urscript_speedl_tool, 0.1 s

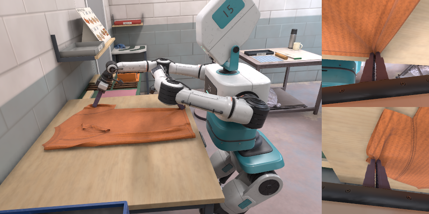R -426 548 1225, -51 86 -2, 5 0 -100, 4. L 89 547 1138, 45 87 21, -40 -1 92, 4. Base. Camera 694, -2 43 90, 100 5 0

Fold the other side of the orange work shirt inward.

speedl(in_tool([-0.043, 0.025, -0.067, -0.02, -0.09, -0.07]), a=5) # right
rq_move(243) # right
speedl(in_tool([-0.014, -0.006, -0.027, -0.07, 0.06, 0.11]), a=5) # left
rq_move(243) # left
set_base([0.000, 0.000, 0.00])
